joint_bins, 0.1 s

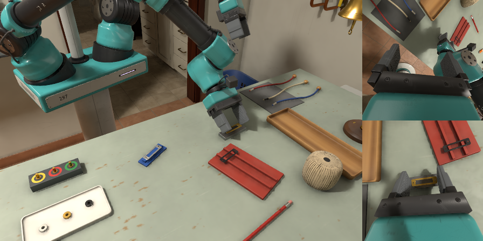R joints -29 66 79 79 -44 115, 725 104 837, 78 -14 -60, -17 -99 0, 60. L joints 6 16 131 -106 10 -64, 587 287 1020, 56 -6 -83, 33 -90 29, 94. Camera 1026 -405 1289, -57 55 -61, 70 71 0

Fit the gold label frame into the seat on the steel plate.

128 128 128 128 128 128 154 128 128 128 128 128 128 255
